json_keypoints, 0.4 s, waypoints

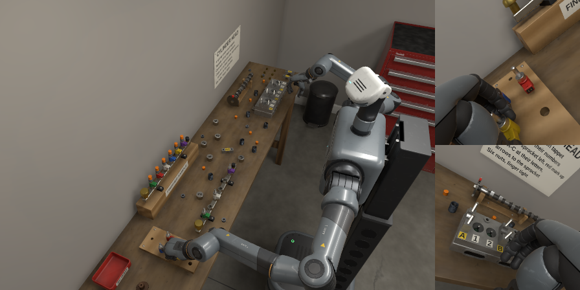R 342 -522 160, 1 1 -100, 92 -40 0, 36, tips 17 21 123, 26 73 125, 6 73 124, -13 40 66. L 562 482 41, 12 -1 -99, -99 4 -12, 26, tips 17 -24 123, 25 -66 124, 6 -67 124, -13 -41 62. Base. Camera 211 963 1194, 26 -66 -71, -93 -36 0
{"right": {"points": [341.3, -523.9, 280.2, 316.1, -511.1, 160.2, 367.7, -533.5, 160.2], "thumb": [16.6, 20.5, 123.4], "index": [25.9, 73.1, 124.7], "middle": [5.6, 73.4, 124.4], "ring": [-13.1, 40.2, 66.5]}, "left": {"points": [548.3, 483.1, 159.8, 539.6, 482.9, 38.0, 585.4, 481.3, 43.4], "thumb": [16.9, -24.0, 123.3], "index": [25.3, -66.4, 124.4], "middle": [5.6, -66.8, 124.1], "ring": [-13.2, -40.5, 62.0]}, "base": [0.0, 0.0, 0.000]}

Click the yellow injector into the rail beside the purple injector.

{"right": {"points": [341.2, -524.0, 280.1, 316.0, -511.2, 160.1, 367.6, -533.6, 160.1], "thumb": [16.5, 20.0, 123.5], "index": [25.7, 72.5, 124.7], "middle": [5.6, 74.0, 124.4], "ring": [-13.2, 40.1, 66.6]}, "left": {"points": [547.2, 474.3, 192.1, 545.8, 473.9, 71.1, 577.0, 472.8, 74.8], "thumb": [17.9, -37.3, 120.4], "index": [24.8, -60.0, 123.2], "middle": [5.6, -59.4, 122.1], "ring": [-13.3, -41.0, 58.1]}}
